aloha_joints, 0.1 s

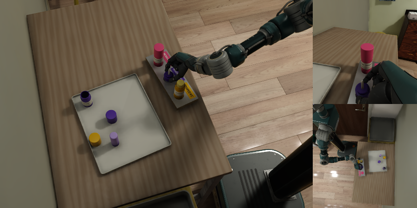R joints -15 38 -15 107 -19 -65 130, 439 -343 867, 56 10 -82, 17 -99 0, 18, tips 15 25 125, 16 71 125, 7 45 65, -10 42 58, -22 42 52. Torso joints 861. Camera 614 297 1896, -9 -45 -89, -99 16 2
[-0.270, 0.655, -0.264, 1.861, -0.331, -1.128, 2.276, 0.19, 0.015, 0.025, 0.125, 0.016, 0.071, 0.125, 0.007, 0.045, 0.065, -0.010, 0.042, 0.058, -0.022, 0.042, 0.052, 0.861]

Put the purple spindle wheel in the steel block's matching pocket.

[-0.270, 0.649, -0.265, 1.849, -0.339, -1.118, 2.281, 0.03, 0.015, 0.032, 0.123, 0.016, 0.064, 0.124, 0.007, 0.045, 0.065, -0.010, 0.042, 0.058, -0.021, 0.041, 0.052, 0.861]
